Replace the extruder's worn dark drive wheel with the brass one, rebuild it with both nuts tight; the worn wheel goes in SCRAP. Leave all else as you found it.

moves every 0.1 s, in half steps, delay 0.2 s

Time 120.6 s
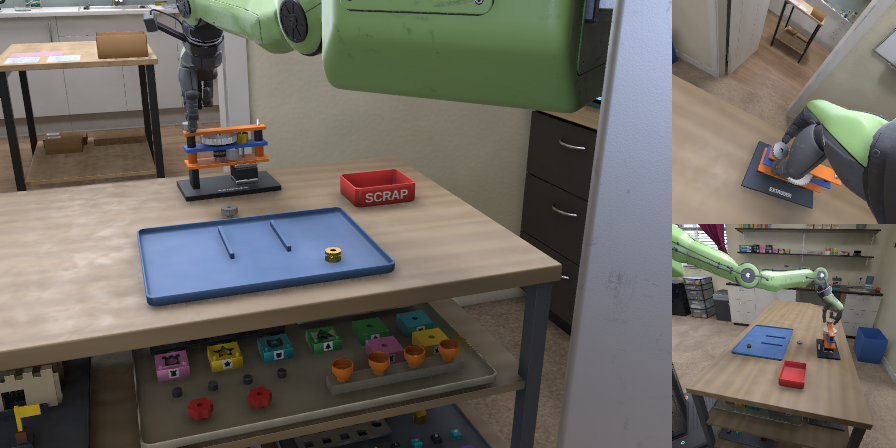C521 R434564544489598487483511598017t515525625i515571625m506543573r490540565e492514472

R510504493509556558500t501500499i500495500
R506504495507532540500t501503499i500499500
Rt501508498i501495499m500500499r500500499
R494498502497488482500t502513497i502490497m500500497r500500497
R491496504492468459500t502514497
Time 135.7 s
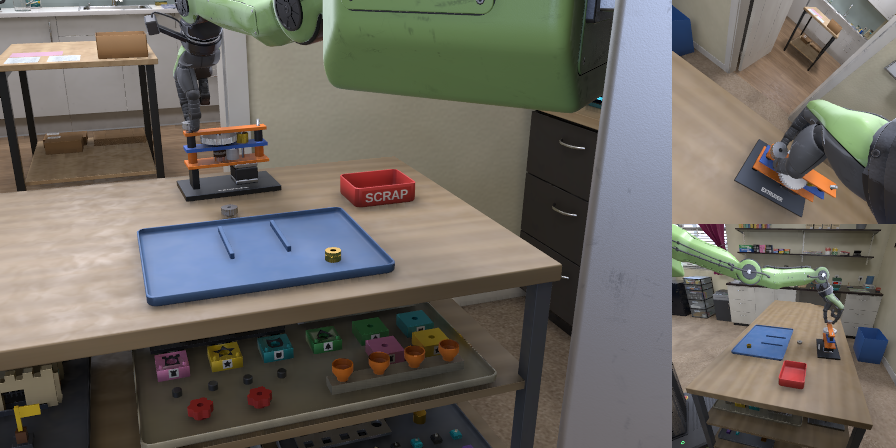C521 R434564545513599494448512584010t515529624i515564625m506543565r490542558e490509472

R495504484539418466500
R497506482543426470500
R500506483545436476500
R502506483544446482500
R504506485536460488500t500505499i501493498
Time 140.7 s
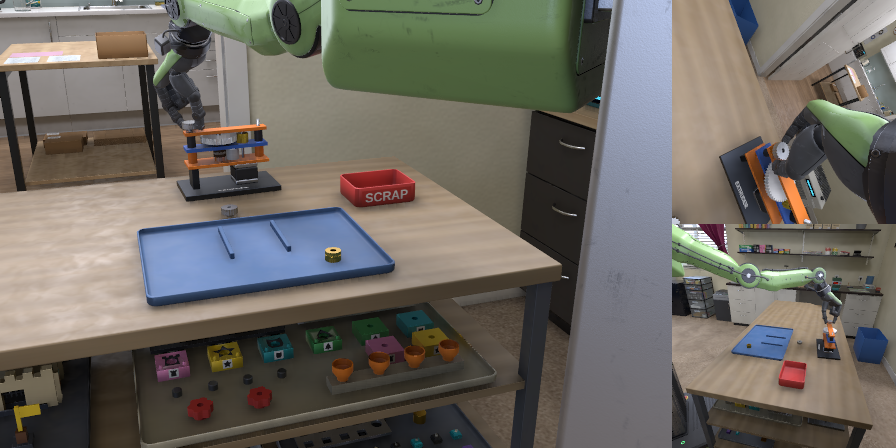C521 R433564544523597508429511569018t515525624i514570625m507544564r490543556e490514470

R511502504484598549500t500504501i500495500m500500507r500499506
R512504499492592553500
R514504495500580557500t500505500
R512504493507566562500t500502500i500499500
R508502494508544551500t501506499i501496499m499500499r500500499
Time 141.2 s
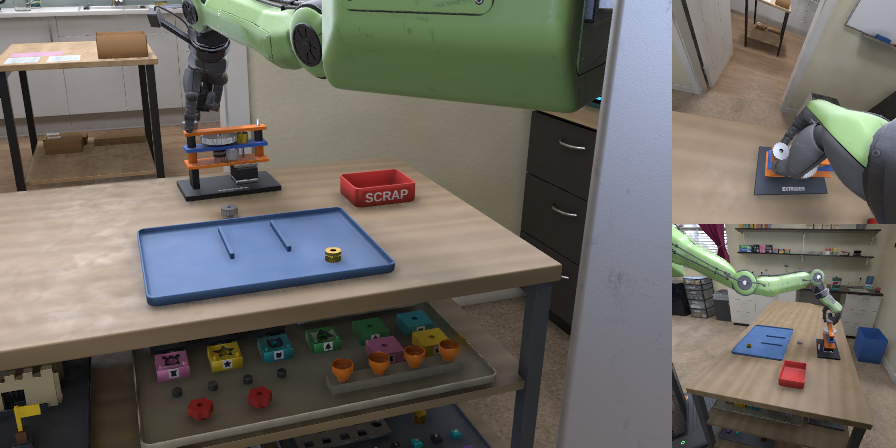C521 R434564544465594494511511599014t515526625i515566625m507544574r490540566e500526469

R505502496504520529500t502511497i502491497m500500497r500500497
R497500502499498498500t502512497i502489497
R491498504492478469500t501512497m500500497r500500497
R489496506491460452500t501514496i501491497m500500497r500500497
R486496505493442448500t502514496i501490497m500500497
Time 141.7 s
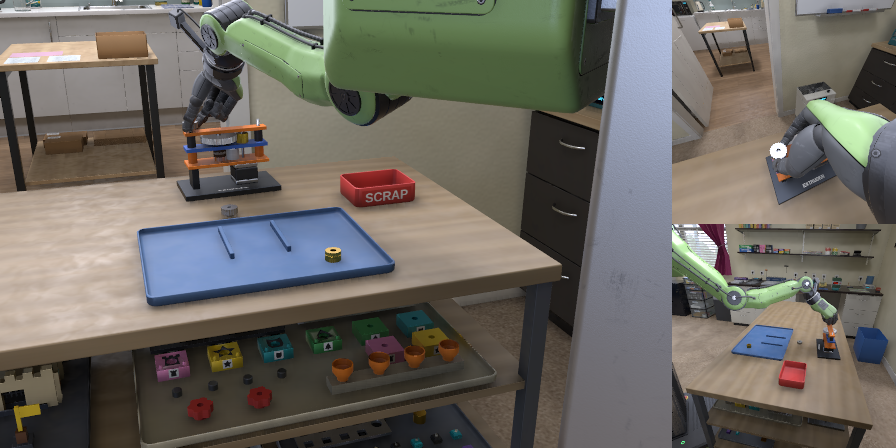C521 R435564544449586503526511596011t515528624i516563624m507544571r490540563e507534466

R486496505499428448500t503515496i502489497m500500497r500501497
R487498502506418451500m500500497r500501497
R488498497511412454500
R488500494518408457500m500500497r500501497
R490500490527410460500
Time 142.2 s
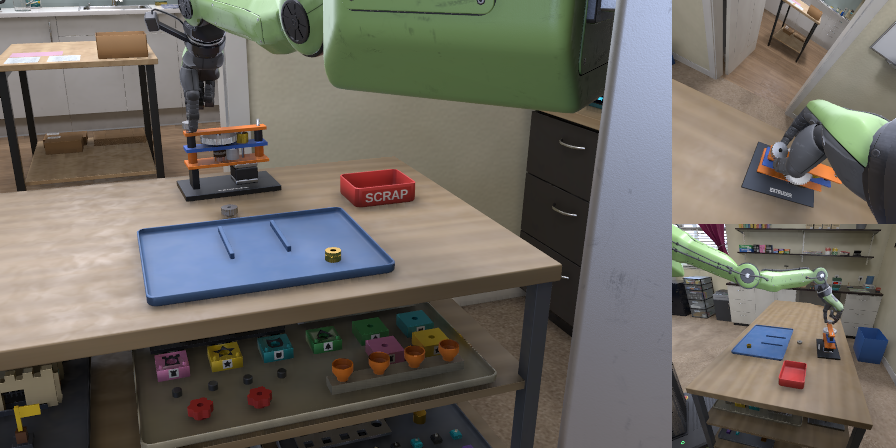C521 R434564545498599488469511595010t514529624i516564625m507544567r490541559e493514472

R492502486534414462500
R495504484539420466500t502513496i501487496m500501498r500501499
R497504482543426470500
R500506483545436476500
R501506484544446482500
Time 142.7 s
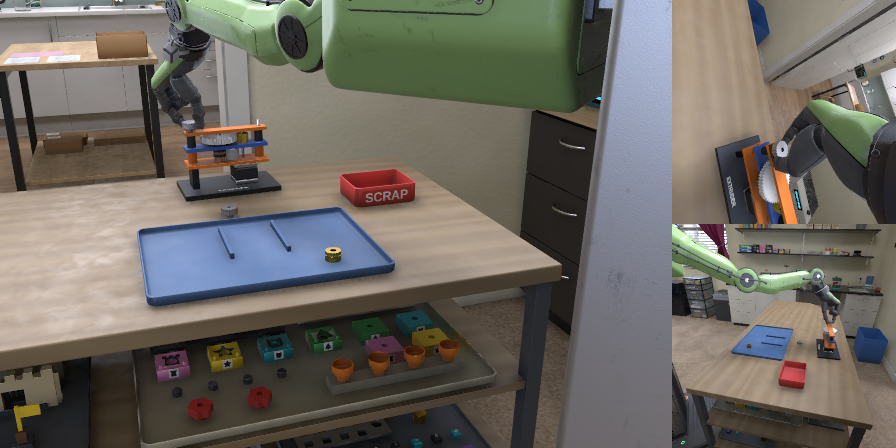C521 R433564544529588537410511542010t515530624i515565625m507545563r490543556e494523467

R502506486536460488500t501506499i501493499
R502504489519480496500t500499500i500499500
R501502492506494498500t500498500i500501500
Rt500497500i500502500
Rt500497500i500503500
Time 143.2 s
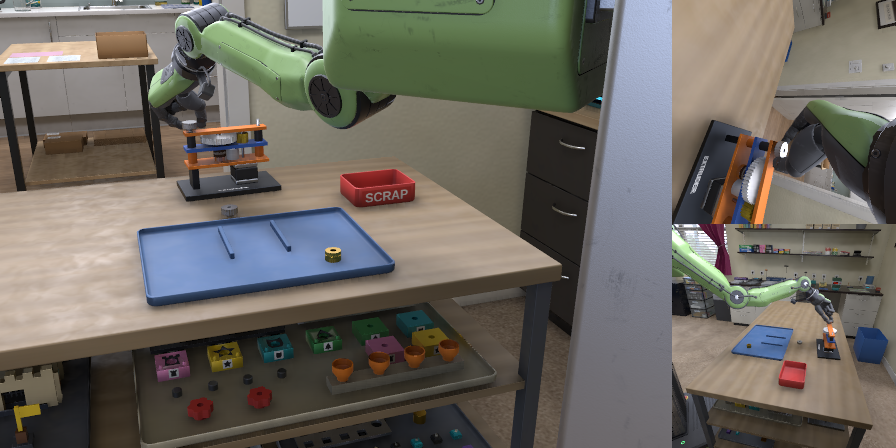C521 R433564543520572566402512517013t515529624i515568626m507545563r490543556e501534462

R502502499500500500500t500497500
Rt500497500m500500501r500500501
R500500500t500497500m500499505r500498505
R500496503488514504500t500497500m500498507r500497506
R498494507463538510500m500498508r500498507
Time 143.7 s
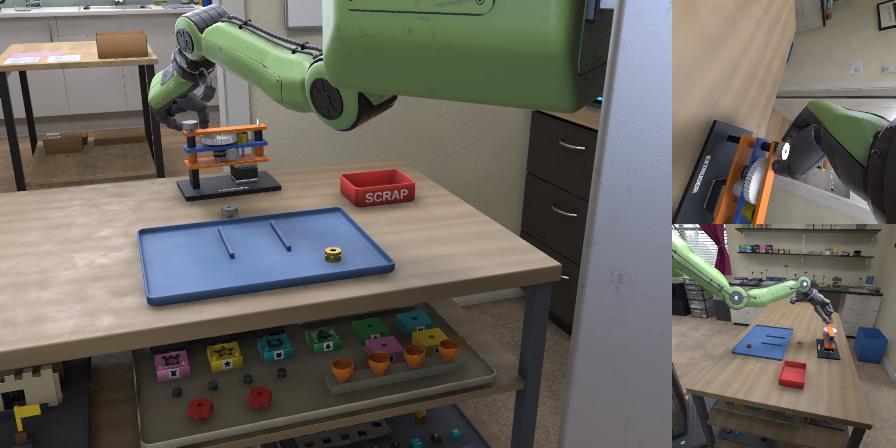C521 R433564543520572566402512517018t515525624i515571626m507544564r490542557e501535462

R497492512449560518500m500500503r500499505
R498494514446574525500m500500502
R502494513450584533500m500500502r500500502
R503494510457592540500
R508498507465598544500
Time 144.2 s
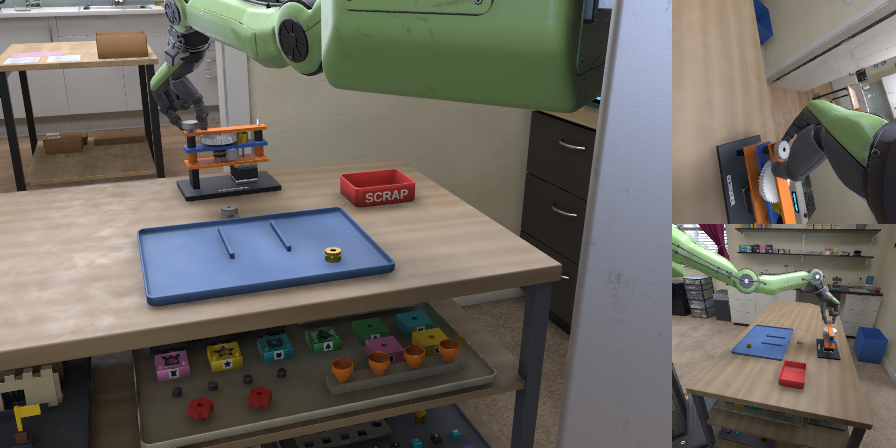C521 R433564544526596514424512564019t515523624i515571626m507543571r490540565e490514470

R510500507475600546500m499501502
R511500504484598549500t500504501i500494500r500500501
R512502499492592553500
R514504495500582557500t500505500i500493500
R512506493508566561500i500498500
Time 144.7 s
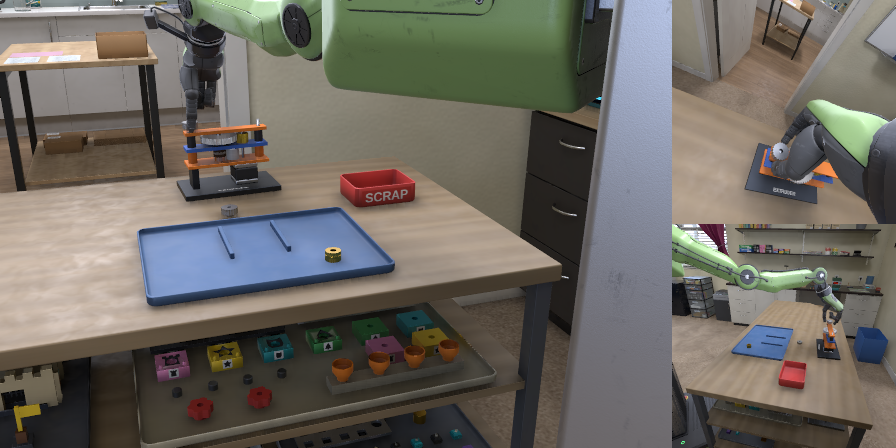C521 R434564545483598487491511599017t515524625i515569626m506543574r490540566e493515472

R508504494508544551500t501506499i501495499m500500499r500500499
R504502495504520529500t501511497i501490497m500500497r500500497
R496500501499498498500t501512497i502487496
R491496504493478470500m500500497r500500497
R489494506492458453500t502514497i502488497m500500497r500500497
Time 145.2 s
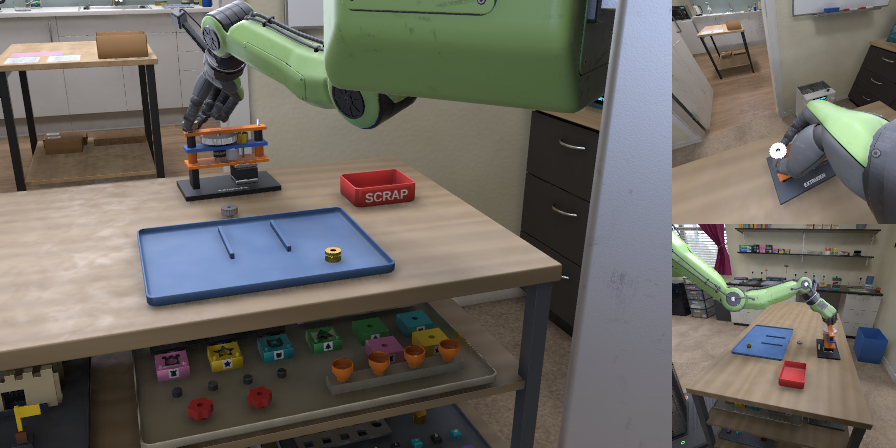C521 R435564544444583506529512595011t515528624i515564625m506543572r490540564e508535466

R486496505493442448500t502515496i502487496m500500497
R487496502499430448500t503516496m500500497r500500497
R487498500506418451500t503515496m500500497r500501497
R488498497511412454500m500500497
R488498494518410457500m500500497r500501497
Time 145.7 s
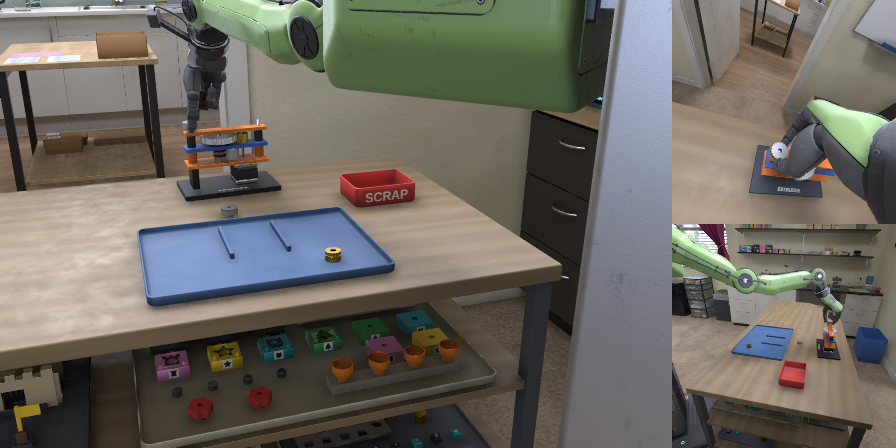C521 R434564545488598487485511598010t514528624i515563625m506544568r490540560e495519471

R489500488526410458500
R492502486534412462500m500501498r500501498
R495504484539418466500
R497504482544426469500
R500506483545436476500
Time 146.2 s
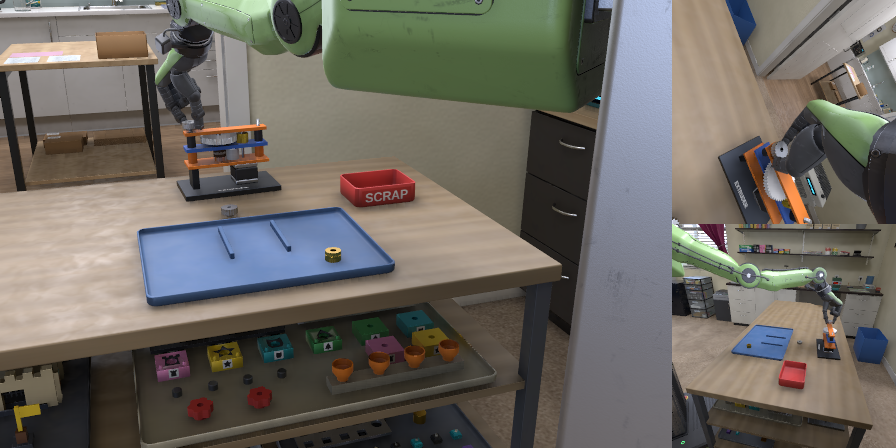C521 R434564545527594519420511559010t515530624i515564625m506544564r490542556e490514470

R501506482545446484500t500512497m500501499r500501500
R502506483536460488500t500506498i501492498
R502504489520480493500t501500500i500499500m500499500r500499500
R501500494494506502500t501498500i500501500m500499501r500499500
R498498501466536511500t500497500i500502499
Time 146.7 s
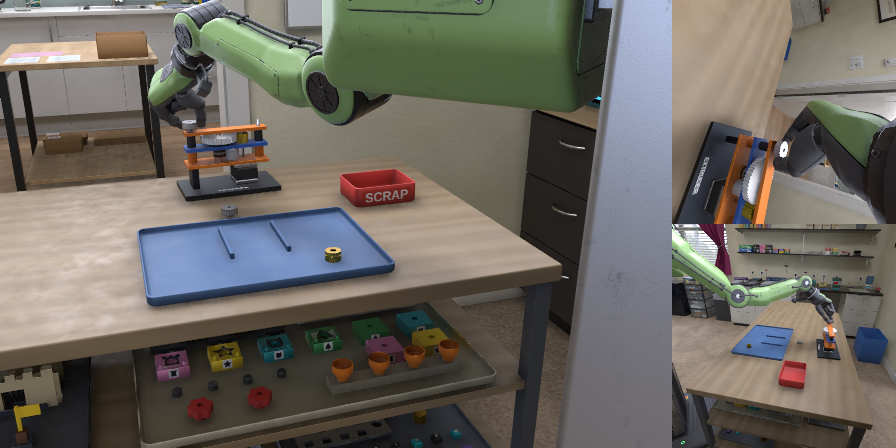C521 R433564544521573565402512518011t515530624i515566626m506545563r490543556e500533463

R496496508449560518500t500496500i500502499
R498494511444574525500t500494500i501504499m500500502r500499502
R502494513450584533500m500500506r500499505
R506494511457592540500i500502500m500499507r500499505
R508498507465598544500m500499507r500499506
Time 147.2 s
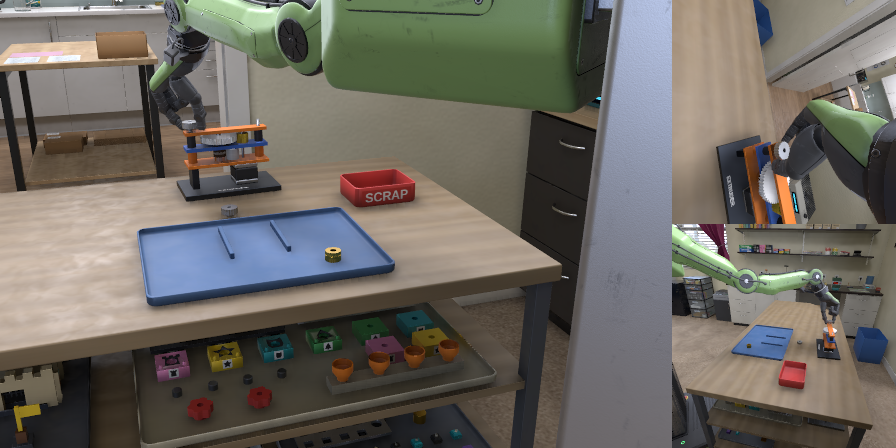C521 R433564544528594521419511557018t515524624i515571625m506544565r490541557e492519468

R509500506475600546500m500500505r500500505
R511502504484598549500t500504500i500493500r500500504
R512502499492592553500i500491500
R514504495499582558500i500496500m500500501
R512506493507566562500t499503500i500496500
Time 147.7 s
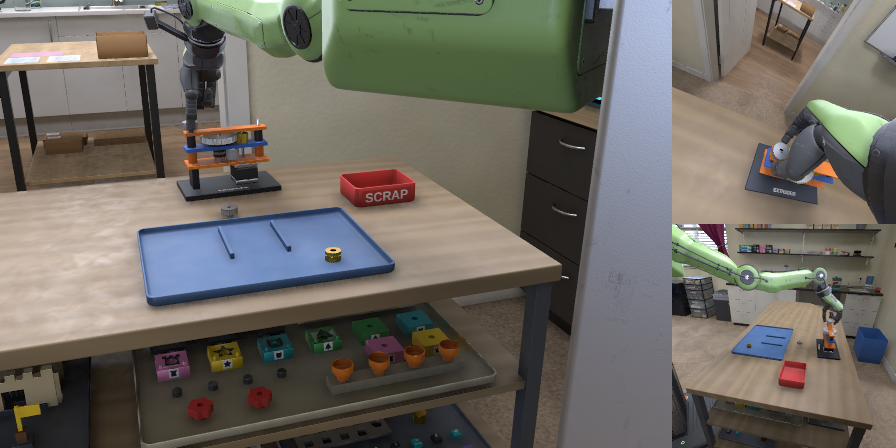C521 R434564545483598488490511599017t515524624i515569625m506544573r490540565e493516472

R510504493508544551500t500499500i500499500
R505500496505520526500t500505499i501494499m500500499r500500499
R497500502499498498500t501509498i502489497m500500497r500500497
R491498504493478470500t501507499i501492498
R488496504491458452500t501508499m500500497r500500497
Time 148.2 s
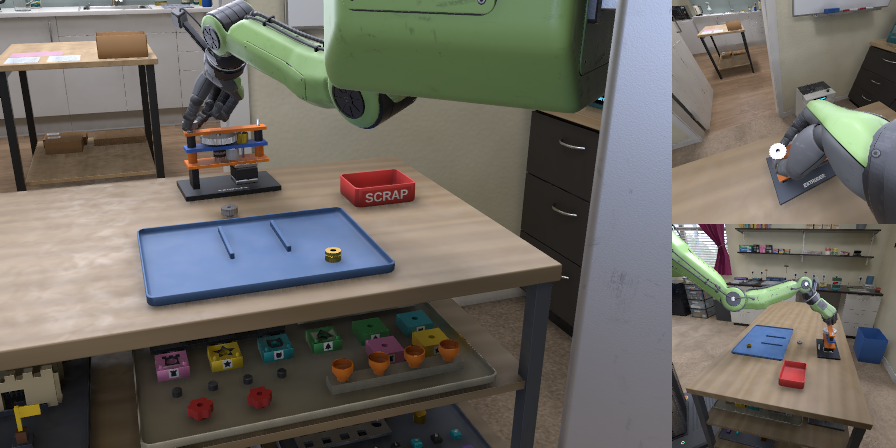C521 R435564544446584505528512595012t515526624i516563625m506543573r490540565e507534466

R486498505493442448500t501509498i501493498m500500497r500500497
R485498504499430448500t501510498i501491498m500500497
R487498500504418452500t502512497i502490497m500500497r500501497
R488500497511412454500t502513497i502488497m500500497r500501497
R488502491519408456500i502487496m500500497
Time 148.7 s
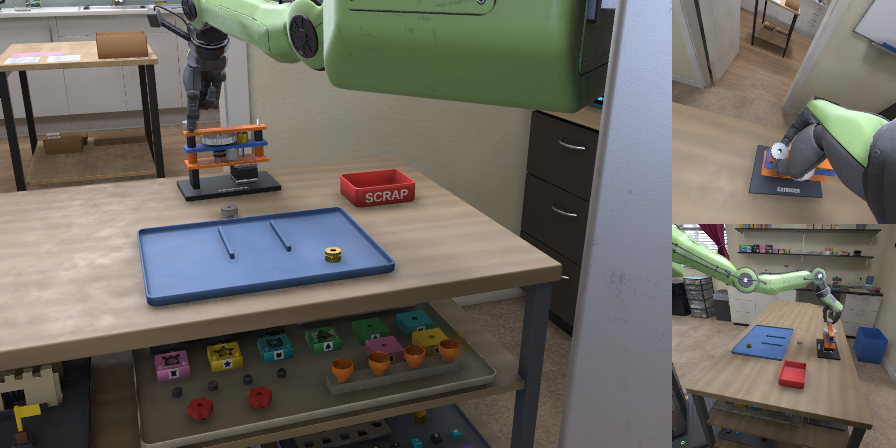C521 R434564545487598487485511598011t515527624i515563625m507544569r490540560e495518471

R489502488526408458500m500500497r500501498
R492504486533412460500m500500497r500501498
R495506484539418466500
R498506481544424469500
R500506480546434475500m500501499r500501499
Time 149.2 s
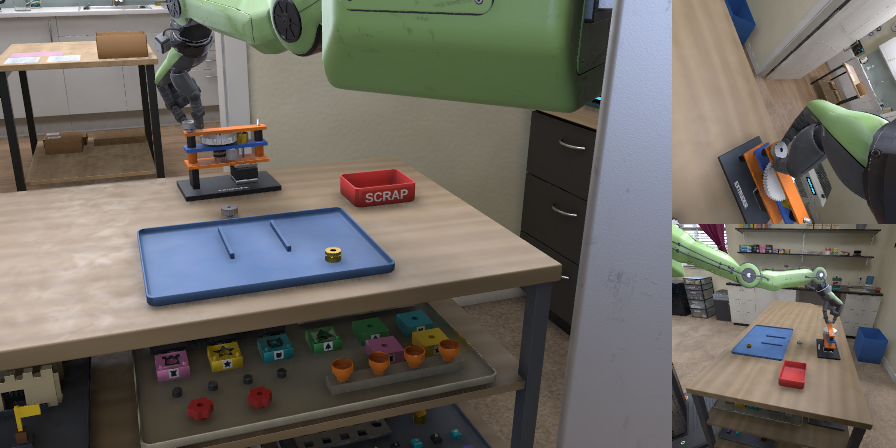C521 R433564545528593525416511554010t515529624i515564625m507544564r490542556e492518469

R501508482546444481500
R502508486535460486500t500505499i501492498
R502506489520480493500t501500500i500499500m500499501r500499501
R501504492t500498500i500501500
R501502494502498499500t500497500i500502500
